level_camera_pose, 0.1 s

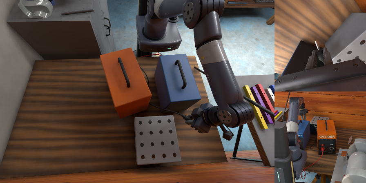R 261 574 114, -17 98 11, -56 0 -83, 20. Base. Camera 732, 3 91 40, 100 -3 0
R565644278483598511444500417020 B500500500

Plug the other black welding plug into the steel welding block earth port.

R555639280484598514432500426000
